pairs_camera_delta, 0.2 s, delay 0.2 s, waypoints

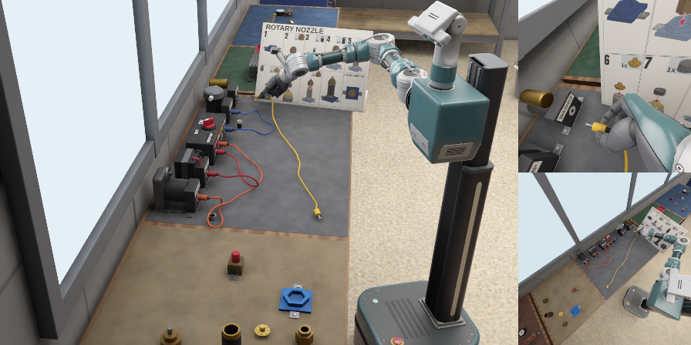R 8 -304 2566, -70 67 24, 12 -22 97, 4, tips 16 33 124, 16 59 125, 7 45 62, -10 43 56, -22 41 51. Base. Camera 1128, 0 -86 -52

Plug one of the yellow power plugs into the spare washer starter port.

position x=-39 y=-4 z=+34 rotation rx=+0.3 ry=+0.2 rz=+0.2 grip=-4 thumb thumb_x=+3 thumb_y=+29 thumb_z=-12 index index_x=+4 index_y=-28 index_z=-13 middle middle_x=+0 middle_y=+0 middle_z=+1 ring ring_x=+0 ring_y=+0 ring_z=+0 little little_x=+1 little_y=-1 little_z=+1 | base forward=+0 left=+0 turn_left=+0.0
